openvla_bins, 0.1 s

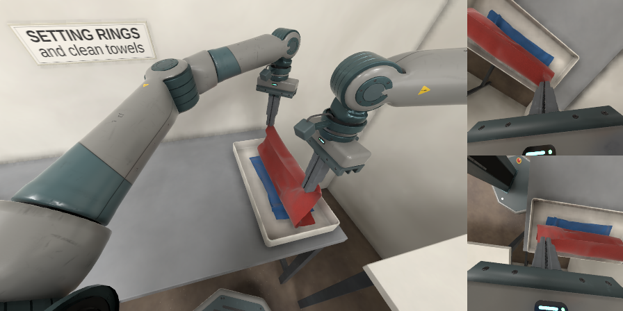R 194 78 424, 0 73 68, -22 -66 71, 2. L 146 -134 650, 0 73 68, -85 -36 39, 3. Base. Camera 1350, 0 -73 -68

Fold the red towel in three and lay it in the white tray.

135 136 138 128 128 128 0 135 136 138 128 128 128 9 128 128 128
